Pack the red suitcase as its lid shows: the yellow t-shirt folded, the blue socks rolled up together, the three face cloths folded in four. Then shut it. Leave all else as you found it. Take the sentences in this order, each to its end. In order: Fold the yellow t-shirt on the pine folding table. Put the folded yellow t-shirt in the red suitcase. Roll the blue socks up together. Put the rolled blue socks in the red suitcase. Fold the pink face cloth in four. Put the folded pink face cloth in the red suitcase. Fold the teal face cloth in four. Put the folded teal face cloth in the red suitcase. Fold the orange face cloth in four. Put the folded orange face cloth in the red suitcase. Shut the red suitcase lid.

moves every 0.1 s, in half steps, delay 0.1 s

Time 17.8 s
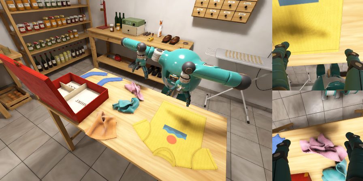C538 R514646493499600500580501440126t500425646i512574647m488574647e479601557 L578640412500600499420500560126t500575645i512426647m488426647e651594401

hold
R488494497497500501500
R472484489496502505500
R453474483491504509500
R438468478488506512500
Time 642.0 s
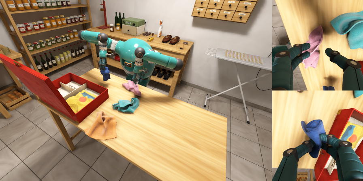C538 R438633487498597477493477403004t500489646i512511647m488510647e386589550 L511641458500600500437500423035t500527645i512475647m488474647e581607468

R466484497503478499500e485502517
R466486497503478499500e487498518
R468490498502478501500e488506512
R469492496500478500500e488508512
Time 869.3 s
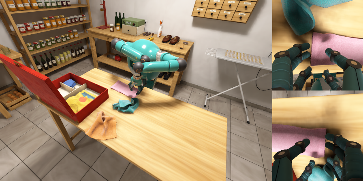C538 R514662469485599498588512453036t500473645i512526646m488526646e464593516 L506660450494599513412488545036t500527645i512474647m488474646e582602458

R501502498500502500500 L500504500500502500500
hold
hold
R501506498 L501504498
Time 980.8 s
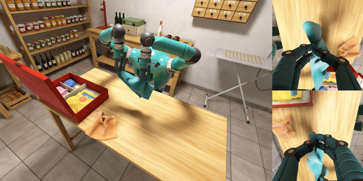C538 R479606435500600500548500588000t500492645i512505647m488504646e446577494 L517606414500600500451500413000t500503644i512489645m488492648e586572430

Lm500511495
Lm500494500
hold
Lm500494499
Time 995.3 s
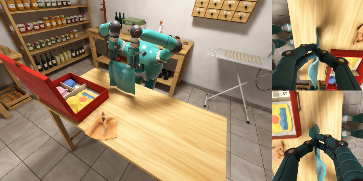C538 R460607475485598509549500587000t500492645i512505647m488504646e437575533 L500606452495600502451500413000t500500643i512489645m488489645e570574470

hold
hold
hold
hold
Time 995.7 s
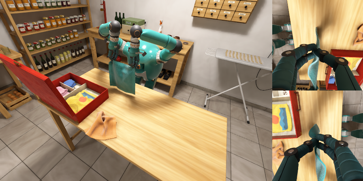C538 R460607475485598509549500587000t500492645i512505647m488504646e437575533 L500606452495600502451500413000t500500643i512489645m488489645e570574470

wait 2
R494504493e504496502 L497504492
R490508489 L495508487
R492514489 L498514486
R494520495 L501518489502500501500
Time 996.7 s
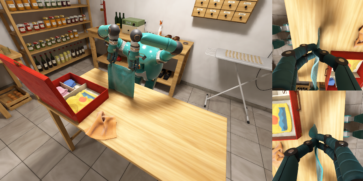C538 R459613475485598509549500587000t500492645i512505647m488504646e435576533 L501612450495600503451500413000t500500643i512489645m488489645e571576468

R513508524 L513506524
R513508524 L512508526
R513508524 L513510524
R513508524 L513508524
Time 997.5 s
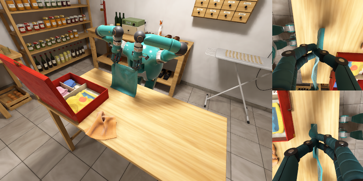C538 R464617485485598508549500587000t500492645i512505647m488504646e428575537 L506616460495600503451500413000t500500643i512489645m488489645e580577469

R511516518 L511518518
R511516518 L511516518
R509518518 L511518518
R509518518 L509518518
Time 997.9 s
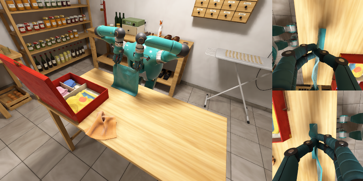C538 R467620489485598508549500587000t500492645i512505647m488504646e426575538 L509620464495600503451500413000t500500643i512489645m488489645e583580468

R509518518 L509518518
R509518518 L509518518
R509518518 L509518518
R510518516 L509518518
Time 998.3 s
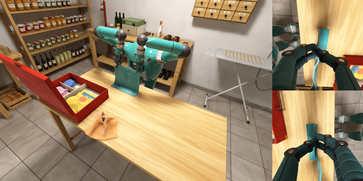C538 R469624493485598508549500587000t500492645i512505647m488504646e424576539 L511624468495600503451500413000t500500643i512489645m488489645e586581468

R510520516 L509518518e510514493
R508520517 L510520516e508518493
R508520515 L508520515
R508520515e498498504 L510520516
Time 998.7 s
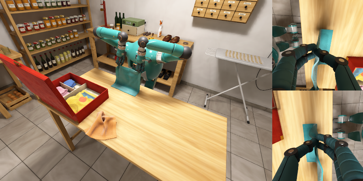C538 R471629496485599508549500587000t500492645i512505647m488504646e423577539 L513628471495600503451500413000t500500643i512489645m488489645e589583467

R509518518 L509518518
R509520518 L509520518
R508522515 L508520515
R508520515 L508520515
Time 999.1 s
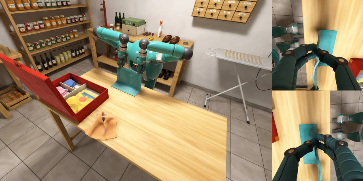C538 R473633500485599508549500587000t500492645i512505647m488504646e422577540 L515632475495600503451500413000t500500643i512489645m488489645e591585467

R508520515502500501500 L510520516
R508520515 L509520518
R508522515 L508520515
R508520515 L507520514
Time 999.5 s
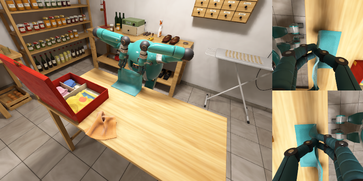C538 R475637503485598509549500587000t500492645i512505647m488504646e422578539 L517637479495600503451500413000t500500643i512489645m488489645e593586467

R508516512 L506516511
R505512509 L505512509
L503506504
hold
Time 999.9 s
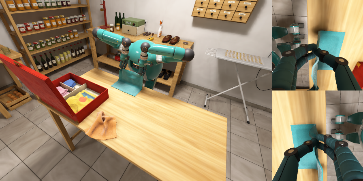C538 R476641505485598509548500587000t500492645i512505647m488504646e421579539 L518640481495600503451500413000t500500643i512489645m488489645e594587467

R500500500 L500500500
hold
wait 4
R499502497499500497500 L499502497501500498500
R496506494500502496500 L497506492503500495500
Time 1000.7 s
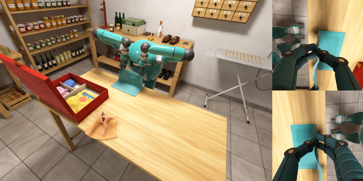C538 R476641505485598509549500587000t500492645i512505647m488504646e421579539 L518640481495600503451500413000t500500643i512489645m488489645e594587467

R493508490503502493500 L494510489505502494500
R492512488504502491500 L493514486505502494500
R492514485506500492500 L494516484507500494500
R490516484507500494500e497514492 L492518483509500495500
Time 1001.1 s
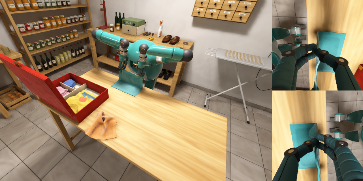C538 R475642504490599511550496587000t500492645i512505647m488504646e419582539 L517642479499600506451505413000t500500643i512489645m488489645e591588466

R491518482509502495500e500512491 L491518482509500495500
R491518482509502495500 L489518482509500495500
R490518480509502495500 L489518482509500495500
R488518479509500495500 L490518480507500494500
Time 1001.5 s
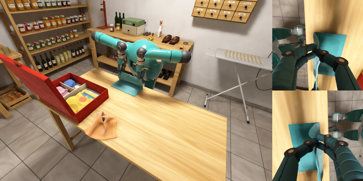C538 R473646500494598517550488586000t500492645i512505647m488504646e418585537 L515645475503599513451512414000t500500643i512489645m488489645e588590464

R488518479509500495500 L490516480507500494500
R490516480509502495500 L488516479509500495500
R490516480507502494500 L488516479509500495500
R490516480507502494500 L489518482509500495500
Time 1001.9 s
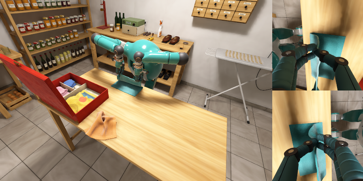C538 R471650496498597524550481584000t500492645i512505647m488504646e418590534 L513649471507598519452520415000t500500643i512489645m488489645e583592461

R487518481508502497500 L489518482508502497500
R489518482508500497500 L490520480506502496500
R489518482506500496500 L491520481506500496500e478506494
R490520480506500496500 L491520482506500496500
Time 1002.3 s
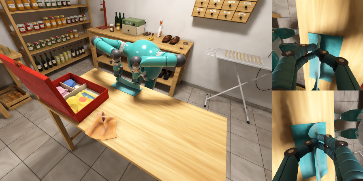C538 R468654492501596530550474582000t500492645i512505647m488504646e419594531 L510653467510596525452527417000t500500643i512489645m488489645e579595459

R491520482506502496500e509514486 L489518482506500496500
R491520482506502496500e507512490 L491520482506500496500
R491520482506502496500 L490522484506500496500
R491522482506500496500 L490522484506500496500
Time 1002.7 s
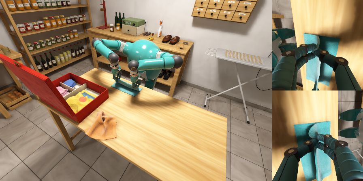C538 R466658488504594534550469580000t500492645i512505647m488504646e420598528 L508657463513595530452532418000t500500643i512489645m488489645e574597458

R491522482506500496500 L490522484506500496500
R492522485506500496500 L492522485506500496500
R492524485505502498500 L493524486506500496500
R492522485504502497500 L492524485505500498500
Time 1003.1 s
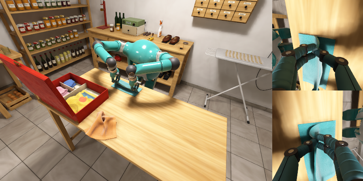C538 R464663484507592539550462578000t500492645i512505647m488504646e422604525 L506663459516592535454538420000t500500643i512489645m488489645e568601456

R492524488504500497500 L492524485505500498500
R494524489504500497500 L492524488504500497500
R496520489 L495520491
R496514494503500499500 L498514495501500498500
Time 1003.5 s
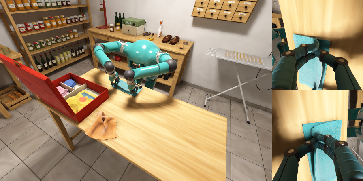C538 R463668482509590542549460577000t500492645i512505647m488504646e423607523 L505667457518591538454542422000t500500643i512489645m488489645e565604455

R497506496 L499506497
hold
R500500500 L500500500
hold
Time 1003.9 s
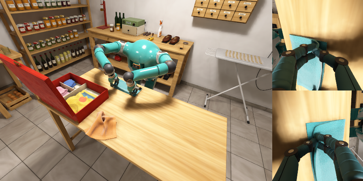C538 R462669481509590543549458576000t500492645i512505647m488504646e424609522 L504669456518590538455543422000t500500643i512489645m488489645e564605455

hold
Ri500485492 Lt500506500i500497502m500497502
R500498500499500497500t500512494i500492495m500493496 L500498500t500527502i500488502m500488502
R498498499t500497498i500506498m500506499 L499496497t500530502i500486502m500486502
R498498499499500497500t500487500i500515500m500516500 Lt500519502i500491501m500491501
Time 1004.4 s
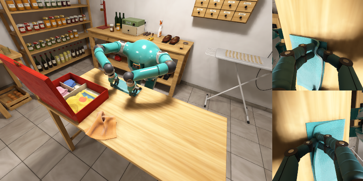C538 R462669481510590542549458577000t500492645i512506646m488505646e424609523 L504669456518590538455542422024t500521645i512480647m488480647e564605455

R499500497499500497500t500485501i500516501m500517501 L498498499t500503501i500498500m500498500
R499498497499500497500i500512501m500513501 L499498497501500503500t500495501i500501500m500501500
R499498497499502497500t500496500i500505500m500505500 L497498496t500495500i500502500m500502500
R497498496m500501500e497494505 L499498497
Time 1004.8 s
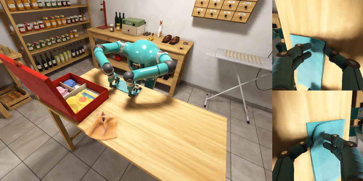C538 R462669480512590542548458577026t500478646i512521647m488521647e423609523 L504668455517591539454542422029t500524646i512478647m488478647e564605455

R497498496498500499500e502490501 L497498496
R497498496e502492501 L498498495497500501500
R497498496497500501500e499496502 L498498495
R496496494e502502496 L496496494497500501500
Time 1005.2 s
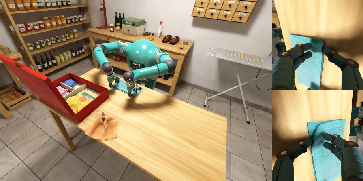C538 R461669480513590541548458577026t500478645i512521647m488521646e423608523 L504668454517591538454541421026t500522645i512479647m488479647e564605455

Re500502500
hold
hold
hold
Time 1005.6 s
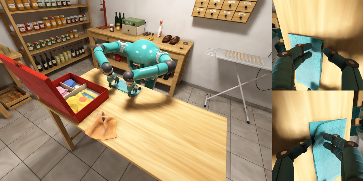C538 R461668479512591540549459577026t500478645i512521647m488521646e423608523 L503667454517591537454541421026t500522645i512479647m488479647e564605455

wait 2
R498500495496498503500 L498500495497500501500
R496498489496498505500 L495500491495500502500
R495496487494498504500 L492498488494500504500
R493496486491498505500 L492494488492500503500
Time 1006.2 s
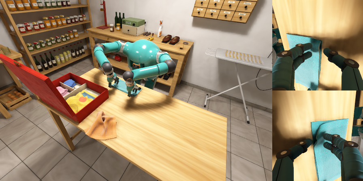C538 R460668478510592538549462579026t500478645i512521647m488521646e424607523 L502667453516592535453538420026t500522645i512479647m488479647e563604455

R494490489490498507500 L494488489491500505500
R494484493490500507500 L495484491490500507500
R496480494491500505500 L497480492490498507500
R497478496491498505500 L497478496491500505500
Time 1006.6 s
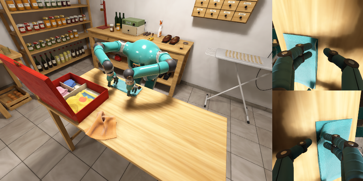C538 R459665475506595531549470582026t500478645i512521647m488521646e424604524 L501664450512595528452530417026t500522645i512479647m488479647e565602456

R498476499491498505500 L498476499491500505500
R500474500491500505500 L500476500491500505500
R502472501491500505500 L502472501491500505500
R503472504491498505500e499470513 L501472503491500505500
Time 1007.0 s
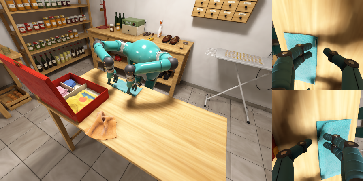C538 R459660475502597525550477584026t500478645i512521647m488521646e423601525 L501660450509597522451524416026t500522645i512479647m488479647e567600457

R502470505490498507500 L501470503491498505500e515476509
R503470504491500505500 L502470505491498505500
R503474504494500504500 L502474505491500505500
R501482503495500502500 L501482503
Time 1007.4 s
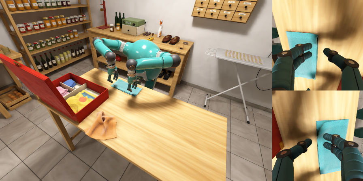C538 R459654475499598519550484585026t500478645i512521647m488521646e422595528 L501653450505599516451516414026t500522645i512479647m488479647e570595458

R501490503 L500488500497500501500
L500496500
R500500500
hold
R500500500 Lt500502500i500498500m500498500
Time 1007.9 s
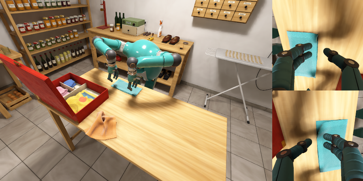C538 R459652476498599517550486586026t500478645i512521647m488521646e422594529 L501651450504599514451514414026t500522645i512479647m488479647e572594459

R498498504 L494498504503496499500
R495496506498498499500 L487496505505492498500
R493494510 L479496508508488497500
R491494514496500498500 L474496508508484497500
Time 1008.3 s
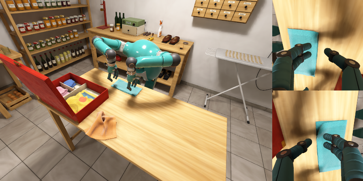C538 R458651477498599516549487586026t500478645i512521647m488521646e420593531 L499651452504598518456518412030t500524645i512477647m488477647e569594459

R491492514 L474496508508482497500
R490492513496500498500 L474496508511482496500
R491492514496500498500 L474496508511482496500
R491494515496500498500 L473496510508484497500
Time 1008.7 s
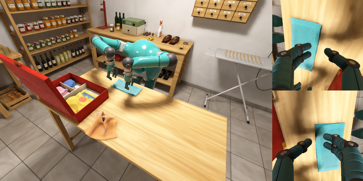C538 R457650479499599514549488587026t500478645i512521647m488521646e417592533 L494650453504597524467524409030t500524645i512477647m488477647e564594459

R490494517496500498500 L475496511508484497500
R488494516496500498500 L475498511511482496500
R489494515496500498500 L476500509511482496500
R491494515496500498500 L478500510508484497500
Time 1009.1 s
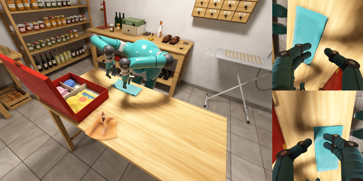C538 R454649483500599511549490587026t500478645i512521647m488521646e413592538 L488649456503595531480531407030t500524645i512477647m488477647e559595459

R490492517496500498500 L478500510508484497500
R490492517496500498500 L477500511509482495500
R490494517497500496500 L479500512511482496500
R490496517497500496500 L482500511510484498500
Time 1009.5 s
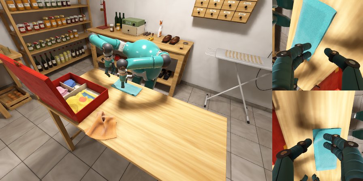C538 R452647486502600508548492587026t500478645i512521647m488521646e409591542 L483649458502593538493538408030t500524645i512477647m488477647e554596459

R488494516 L482500511509484500500
R490494517496500498500e486492525 L481502513509482500500
R489494519 L481504513511482501500
R489494519496500498500 L482504514510482502500
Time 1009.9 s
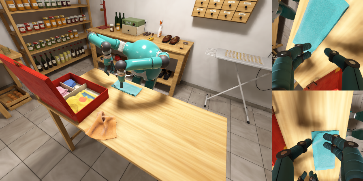C538 R450646490504600505548494587026t500478645i512521647m488521646e406591547 L479649461497590544505544411030t500524645i512477647m488477647e552598459

R490494517496500498500 L483506512510484502500
R490494517496500498500 L483510512510484502500
R490494517 L483512512510484502500
R489494519496500498500 L483512512512482503500
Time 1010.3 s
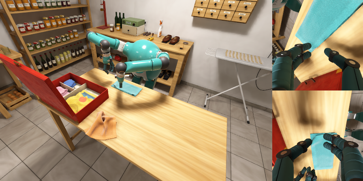C538 R448644494505600503548495587026t500478645i512521647m488521646e402590553 L475651464489585551516552416030t500524645i512477647m488477647e552601458

R489494519 L483512512512482503500e508506497
R489494519496500498500 L483514512510482502500
R486496520496500498500 L483516512510484502500
R485496522496500498500 L485518513510484502500
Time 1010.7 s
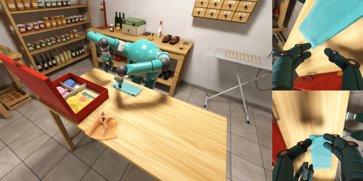C538 R445643498506600500548497587026t500478645i512521647m488521646e399590558 L471654467481581555524558422030t500524645i512477647m488477647e553602457

R485496524 L485518513509484504500
R486496526496500498500 L486518511509482504500
R485498528 L486520511510482502500
R480500528496500498500 L485520513510484502500
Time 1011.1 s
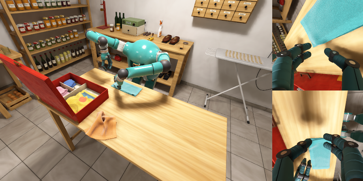C538 R442642503507600497548499588026t500478645i512521647m488521646e396591564 L468657469472577558532564430030t500524645i512477647m488477647e555605456

R476500533497500496500e484502550 L486524516510486502500
R473500538496500494500 L488522516509488504500
R477500536496500494500 L493522515507492503500
R481500526498500495500 L495516511505494504500
